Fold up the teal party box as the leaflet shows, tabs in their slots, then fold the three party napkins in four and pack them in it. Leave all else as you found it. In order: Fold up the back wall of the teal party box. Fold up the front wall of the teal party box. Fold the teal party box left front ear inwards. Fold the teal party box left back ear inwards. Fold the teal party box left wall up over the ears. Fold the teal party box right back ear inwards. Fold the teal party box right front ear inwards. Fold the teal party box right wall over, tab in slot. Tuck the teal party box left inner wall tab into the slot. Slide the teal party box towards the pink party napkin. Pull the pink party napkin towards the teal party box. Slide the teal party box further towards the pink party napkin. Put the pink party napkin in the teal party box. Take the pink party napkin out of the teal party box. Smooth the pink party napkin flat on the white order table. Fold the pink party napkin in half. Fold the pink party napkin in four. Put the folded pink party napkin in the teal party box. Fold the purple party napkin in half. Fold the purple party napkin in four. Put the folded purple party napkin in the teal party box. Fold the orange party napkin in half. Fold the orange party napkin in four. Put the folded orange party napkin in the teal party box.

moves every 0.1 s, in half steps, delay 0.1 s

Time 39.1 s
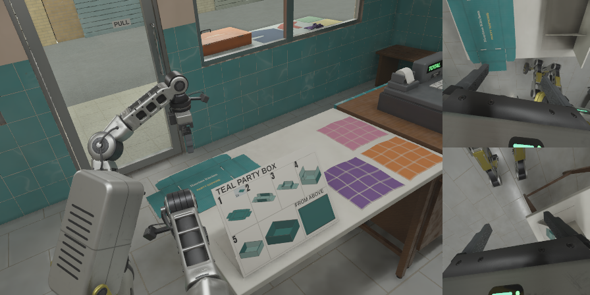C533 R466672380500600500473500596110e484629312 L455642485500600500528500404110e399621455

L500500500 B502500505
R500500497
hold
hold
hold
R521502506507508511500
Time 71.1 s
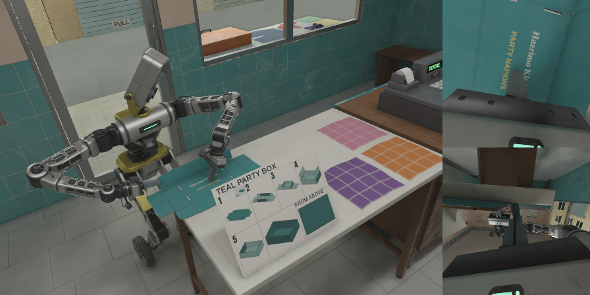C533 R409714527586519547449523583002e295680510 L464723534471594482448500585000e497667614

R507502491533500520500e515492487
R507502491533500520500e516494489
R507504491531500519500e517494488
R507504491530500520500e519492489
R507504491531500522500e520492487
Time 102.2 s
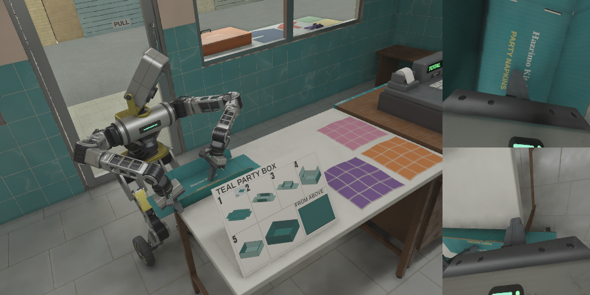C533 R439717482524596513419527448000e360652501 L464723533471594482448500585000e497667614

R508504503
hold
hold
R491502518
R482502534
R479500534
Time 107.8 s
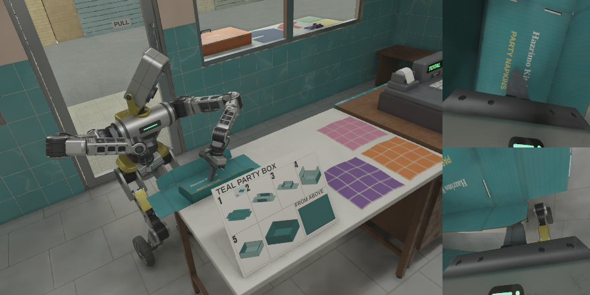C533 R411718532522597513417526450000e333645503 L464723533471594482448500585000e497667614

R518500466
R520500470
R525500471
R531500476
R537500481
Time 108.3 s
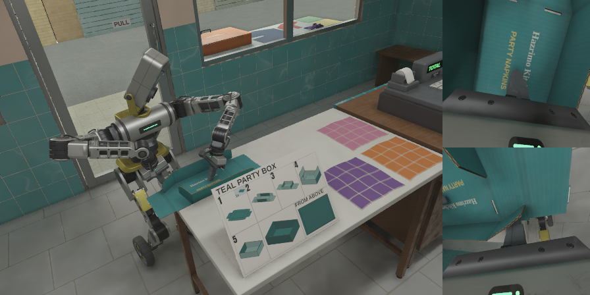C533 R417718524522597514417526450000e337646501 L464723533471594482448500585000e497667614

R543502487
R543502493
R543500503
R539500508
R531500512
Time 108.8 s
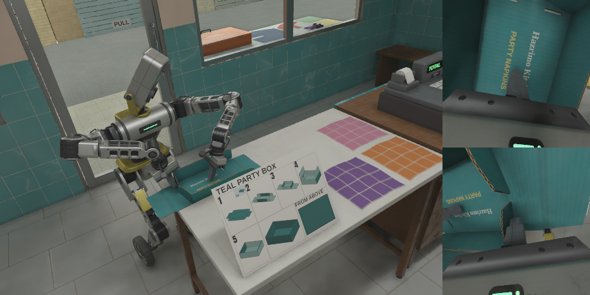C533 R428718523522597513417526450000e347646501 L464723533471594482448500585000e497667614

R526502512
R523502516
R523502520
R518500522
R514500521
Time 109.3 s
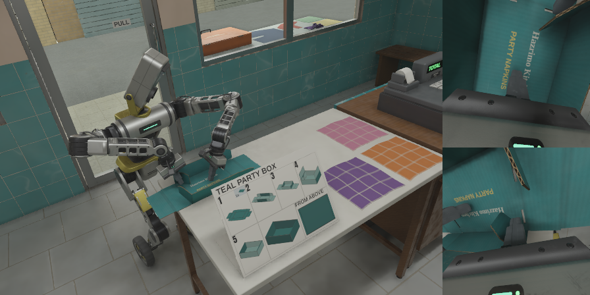C533 R433718528522597513417526450000e354645503 L464723533471594482448500585000e497667614

R511500521
R508502522
R505502519e511488509
R502500514
R502500507
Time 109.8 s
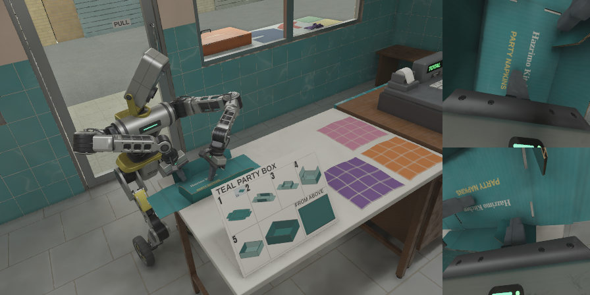C533 R435718533522597513417526450000e358643505 L464723533471594482448500585000e497667614

hold
hold
hold
R494502485
R489502471
R486502466
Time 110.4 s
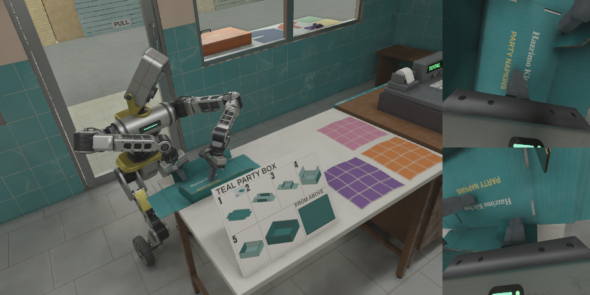C533 R435718532522597513417526450000e356644504 L464723533471594482448500585000e497667614

R486500466
R481500473
R476502479
R473502482
R469500478
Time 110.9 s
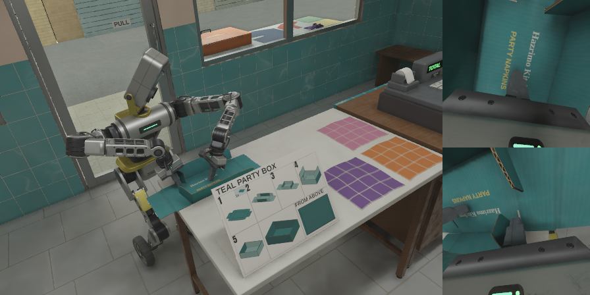C533 R429718525522597513417526450000e348646502 L464723533471594482448500585000e497667614

R460496464506500489500
R452494451513500480500
R455498453517500475500
R467502464518500473500
R473504469516500472500
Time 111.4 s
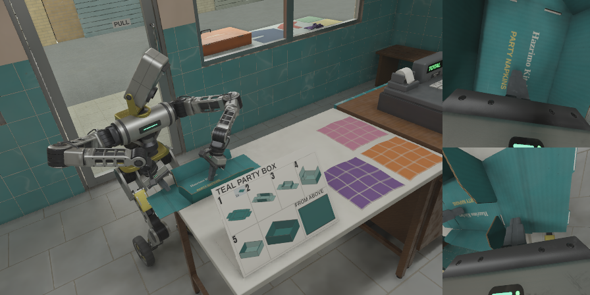C533 R418717515537590522423543453000e325657499 L464723533471594482448500585000e497667614

R475504470516498472500
R475504470518498473500
R474504468518500473500
R474504468516500472500
R472504468516500472500
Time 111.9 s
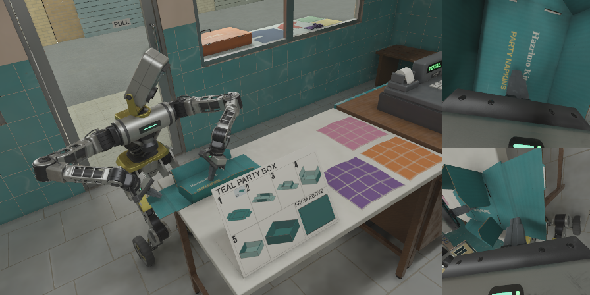C533 R411718506558573536438568462000e308670503 L464723533471594482448500585000e497667614

R472502468518500473500
R472502468518500473500
R472502468516500472500
R473504469516500472500
R481512475514500475500
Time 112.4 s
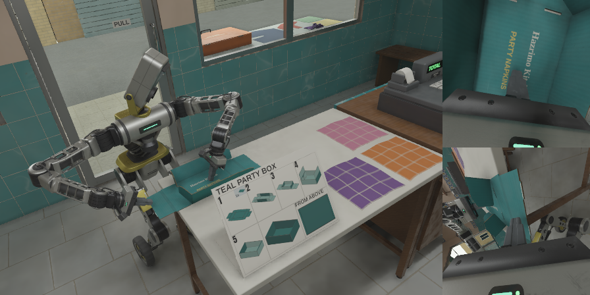C533 R403718498574549545458587474000e299678507 L464723533471594482448500585000e497667614

R488522483512500479500
R490528487512500481500
R493532489512500481500
R502534497514498478500
R511534506514498478500
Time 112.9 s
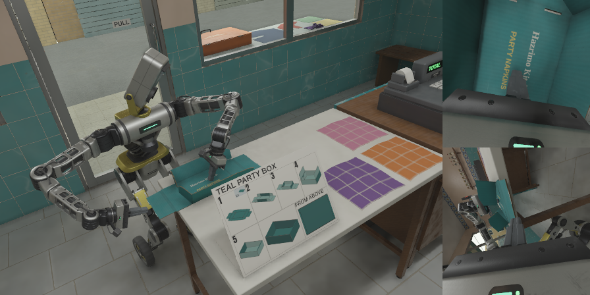C533 R399725494582528550476596485000e302683506 L464723533471594482448500585000e497667614

R511522506508500486500
R504508501
hold
R500500500500500500500
hold
R504500501
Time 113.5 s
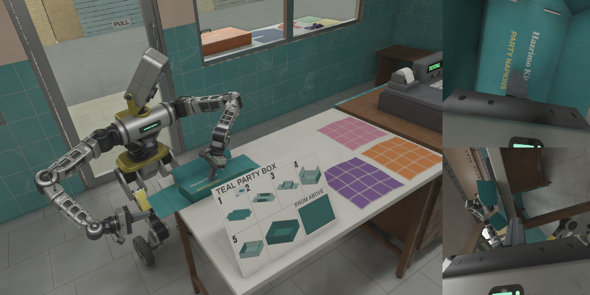C533 R401728495584518551485598490000e304685504 L464723533471594482448500585000e497667614

R523500513e511494493
R542496525
R535490520
R520486510
R509476505
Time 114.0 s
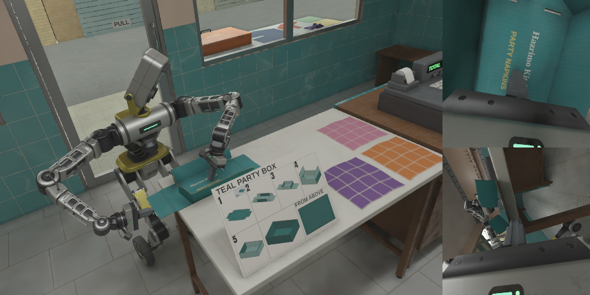C533 R408727499584518551485598490000e306684503 L464723533471594482448500585000e497667614

R505468504
R504464501
R506464502500500500506
R511464506
R514466508500500500506
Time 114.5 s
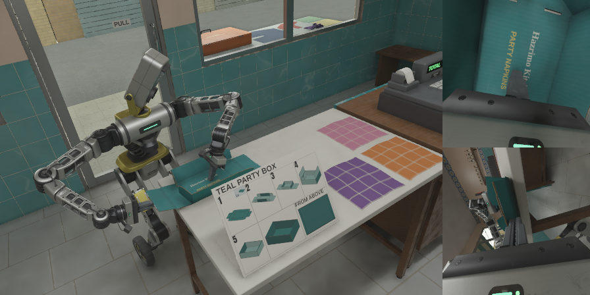C533 R409717500584518551485598490002e304682504 L464723533471594482448500585000e497667614

R517468511
R520468510501500498520
R529468518
R538468522500500500523
R545478527
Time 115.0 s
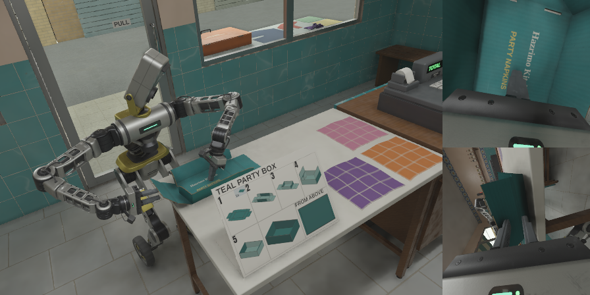C533 R416708504584518551485598490048e306680503 L465723533471594482448500585000e497667614

R548488529500500500519
R551492532e535492481
R556488533502500501514e539488485
R557498534
R552510530500500500500
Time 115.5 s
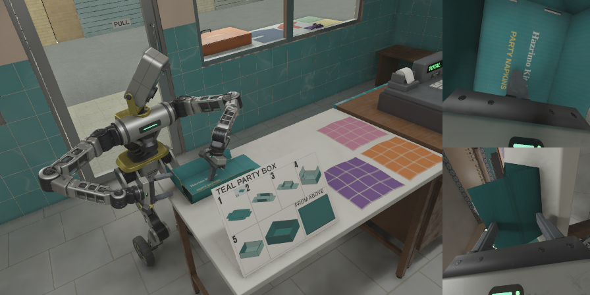C533 R430705512584517551485598491081e315678498 L465723533471594482448501585000e497667614

R533512520
hold
hold
R501500498
hold
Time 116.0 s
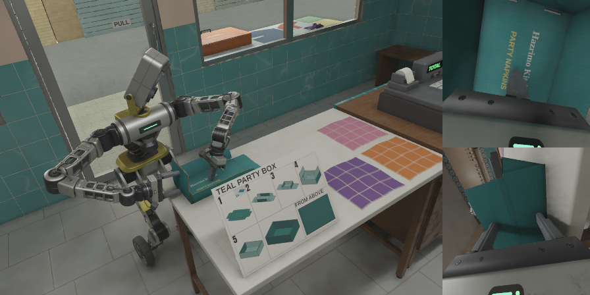C533 R434707515584517551485599491081e319679497 L465723533471594482448500585000e497667614

R503500500499500502510
R506498502
R509496505499500502515
R511494506
R511494506499500504500
R509498505494500511500
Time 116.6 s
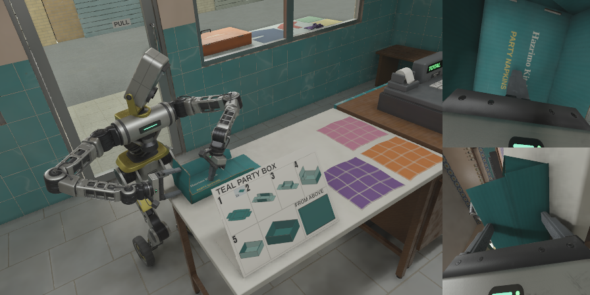C533 R436706516584519551484598490101e320678497 L465723533471594482448500585000e497667614

R509502505491500515500
R509504505489500517500
R509506505488500519496
R509506505488500519500
R509508505488500519497
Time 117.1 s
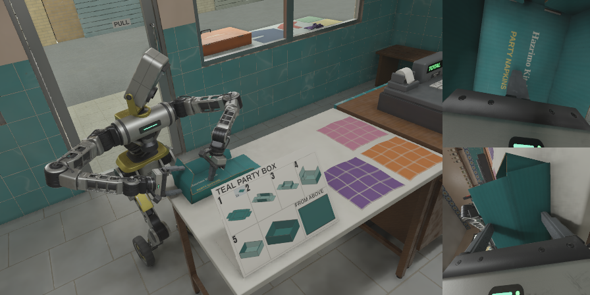C533 R438706517580535549470594481097e325668496 L465723533471594482448501585000e497667614

R509510505488500519500
R508510503490500520497
R506510502490500520500
R506510502489500517496e530450510
R506510502489500517500e530452513
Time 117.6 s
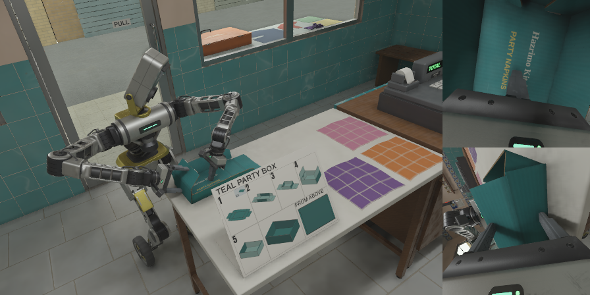C533 R439707518573552544455585473088e332655498 L465723533471594482448501585000e497667614

R504510501491500515500
R503506500494500511500
R503504500
R503504500499500502500
hold
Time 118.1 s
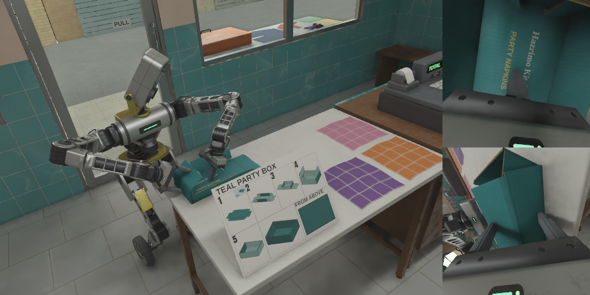C533 R440708518568561541448579468088e335650500 L465723533471594482448501585000e497667614

hold
R503506500496500505497
R504508501493500512494
R504510501492500514500e524478508
R503512500492500514496e521484506
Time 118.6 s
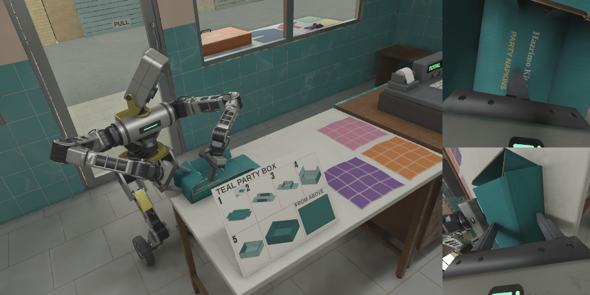C533 R440709519565566539444576466083e338647501 L465723533471594481448501585000e497667613

R503512500492500514500e522484507
R500514500491500515495e524484508
R500516500492500517500
R498518499492500517494
R498520499492498517500e525488507
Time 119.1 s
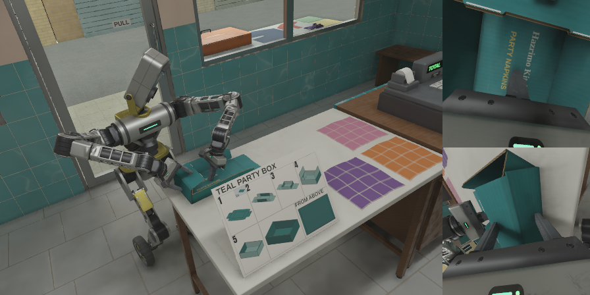C533 R441709519558574534437567461072e343642503 L465723533471594481448501585000e497667614

R497524498492498517494e524492506
R497526498492500517500e527490508
R495530496491500518493e528488509
R495534496490500520500e531490509
R492538494490500523493e533492510
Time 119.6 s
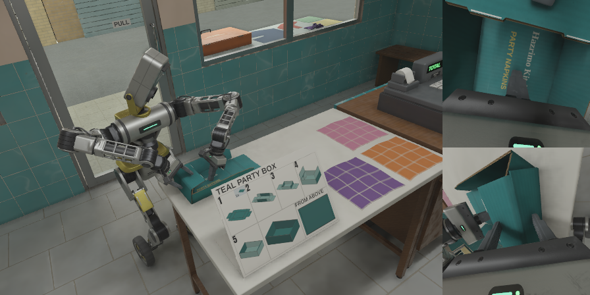C533 R441709519551581530432559457065e346640505 L465723533471594481448501585000e497667613

R492542494489500524500e535492510
R491546493489500524492e537494508
R489548491489500524500e537494508
R488552493488500526500e538496509
R486556492488500529492e541498509
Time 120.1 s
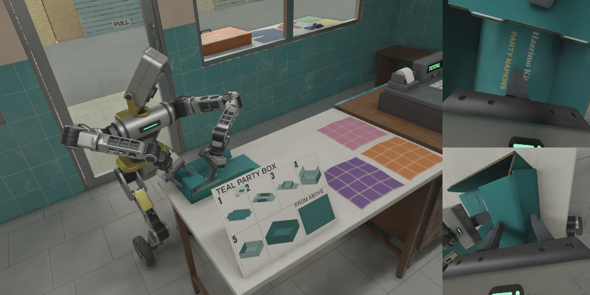C533 R441708519544586525427550454059e349638506 L464723533471594481448501585000e497667613

R485558491488500529500e541498509
R485560491490500525492
hold
hold
hold
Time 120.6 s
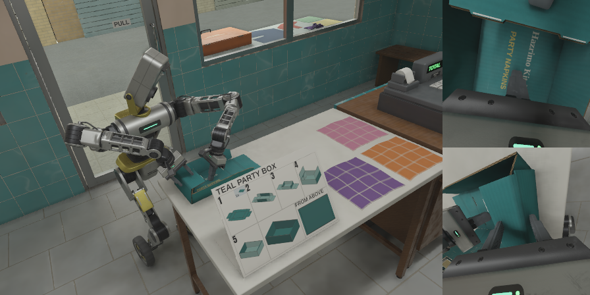C533 R441708519539589522424545453055e351637507 L464723533471594481448501585000e497667613

R485562491493500519504
hold
hold
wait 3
R485560491
hold
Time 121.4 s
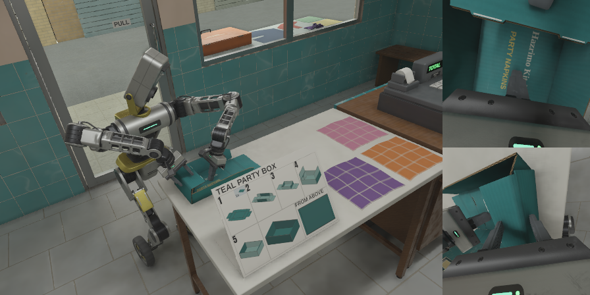C533 R441708519539590521424544452055e351637507 L464723533471594481448501585000e497667613

hold
hold
hold
hold
hold
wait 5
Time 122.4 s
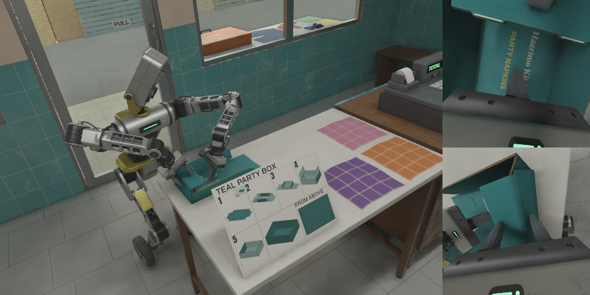C533 R441708519539590521424544452055e351637507 L464723533471594481448501585000e497667613

hold
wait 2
R486550492501500508510e507520488
R488542493506500499500e488536476
R491532493508500496500e483536477
R498516499508500493507
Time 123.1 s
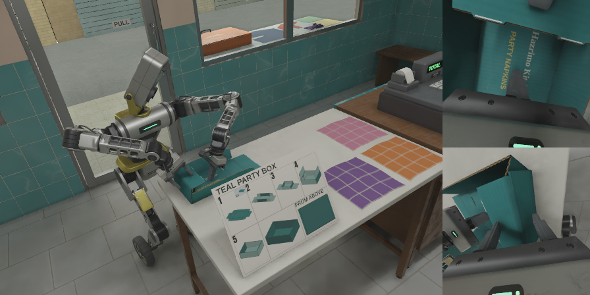C533 R440709518544586525427550455067e346643503 L464723533471594481448501585000e497667614

R498506499509500489500
R503494502509500485497
R502492501508500486500
R497498498507500488500
R497504498506500489500
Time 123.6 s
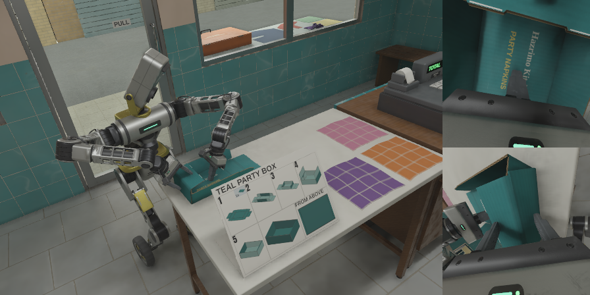C533 R440708518554578532434563459072e339649500 L464723533471594482448500585000e497667613

R495506496507500491496
R495506496507500491500
R496506495507500491500
R498506496
R500506497501500498500
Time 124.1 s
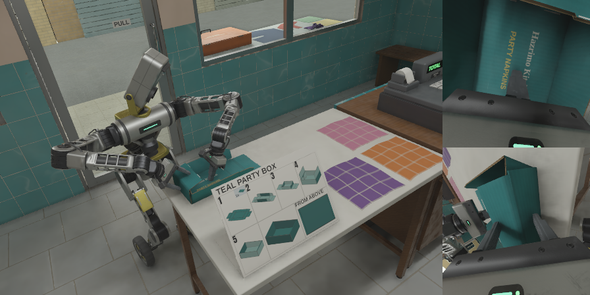C533 R439708518562569537441572464069e334655498 L464723533471594482448500585000e497667614

hold
hold
R500508500497500508500
R502512501493500512500
R503512500494500511497
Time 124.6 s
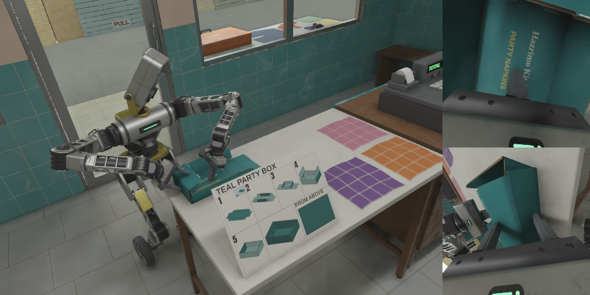C533 R439708518560571536439570463069e336653498 L464723533471594482448500585000e497667613

hold
hold
hold
hold
R497514498494500511496
R497516498491500515500
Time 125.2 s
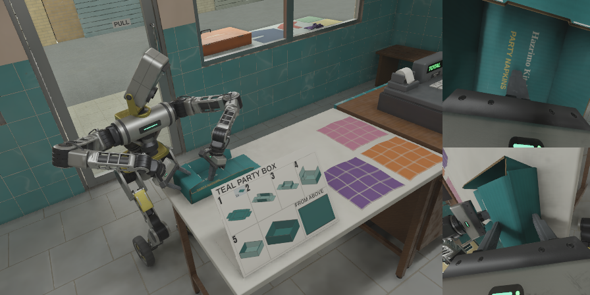C533 R439709518558574534437567461065e337651499 L464723533471594482448500585000e497667614

R497518498492500514500
hold
hold
L501490498
L502470497e496480499
